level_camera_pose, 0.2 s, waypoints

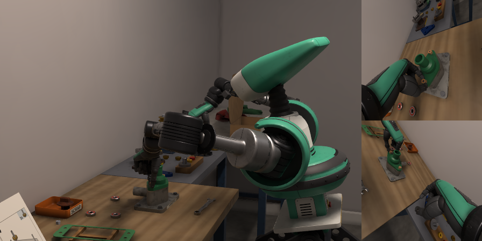R 66 391 1873, 0 100 -2, -98 0 -21, 14, tips 15 26 124, 16 67 125, 7 43 74, -10 40 66, -21 39 60. L -91 486 1605, -1 100 0, 32 0 -95, 3, tips 15 -34 124, 16 -61 125, 6 -44 66, -10 -41 59, -22 -41 53. Base. Camera 575, 0 17 99, 100 -1 0
R516598718500600498402500479014t500500500i500500500m500500500r500500500l500500500 L477622651499600500532500405003t500500500i500500500m500500500r500500500l500500500 B500500500

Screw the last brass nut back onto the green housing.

R517598718501600498402500480015t500499500l500499499 L477622651499600500586501449004
